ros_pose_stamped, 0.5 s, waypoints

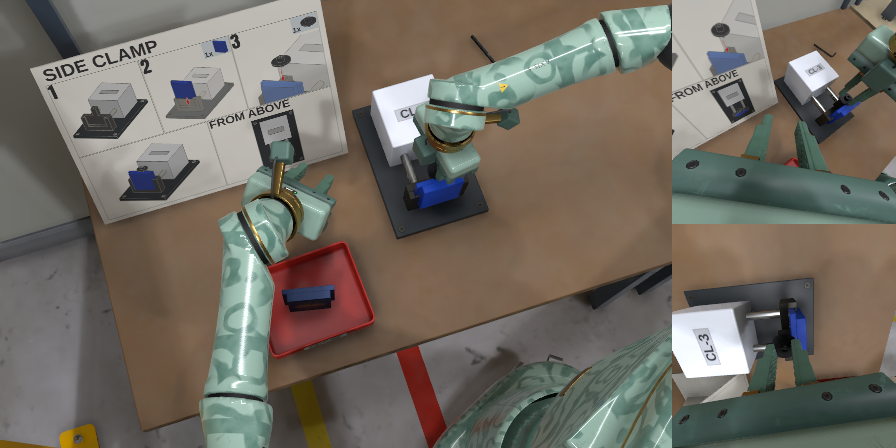R 516 -79 125, 0 -1 -100, -96 29 0, 20. L 604 94 202, 26 -66 -70, -93 -37 0, 30. Base. Camera 271 345 1273, 23 -20 -95, -67 -74 0
right_pose: {position: {x: 0.5157, y: -0.0790, z: 0.1253}, orientation: {x: 0.598, y: -0.802, z: 0.003, w: 0.002}}
right_gripper: {position: 0.0201}
left_pose: {position: {x: 0.6036, y: 0.0940, z: 0.2017}, orientation: {x: 0.764, y: -0.516, z: 0.321, w: 0.218}}
left_gripper: {position: 0.0302}
base: {forward: 0.0000, left: 0.0000, turn_left: 0.000}

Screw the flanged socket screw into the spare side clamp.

right_pose: {position: {x: 0.5157, y: -0.0789, z: 0.1249}, orientation: {x: 0.947, y: -0.321, z: 0.004, w: 0.000}}
left_pose: {position: {x: 0.6037, y: 0.0939, z: 0.2017}, orientation: {x: 0.764, y: -0.516, z: 0.321, w: 0.218}}
